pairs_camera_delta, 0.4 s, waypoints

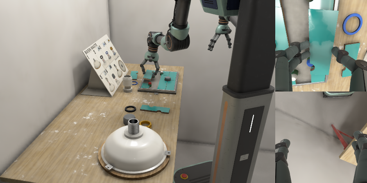R 534 -288 1604, 1 90 43, -95 15 -28, 126, tips 0 -75 146, 12 74 147, -12 74 147. L 73 -119 1596, -13 88 45, -97 -21 12, 43, tips 0 30 145, 12 -30 146, -12 -30 146. Base. Camera 643, -1 -90 -43

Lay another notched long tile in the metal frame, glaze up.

R: position x=+0 y=+0 z=+0 thumb thumb_x=+0 thumb_y=+0 thumb_z=+0 index index_x=+0 index_y=+0 index_z=+0 middle middle_x=+0 middle_y=+0 middle_z=+0 | L: position x=+1 y=+14 z=+7 rotation rx=+0.8 ry=-0.4 rz=-0.2 grip=-15 thumb thumb_x=+0 thumb_y=-12 thumb_z=-3 index index_x=+0 index_y=+10 index_z=-2 middle middle_x=+0 middle_y=+10 middle_z=-2 | base forward=+0 left=+0 turn_left=+0.0
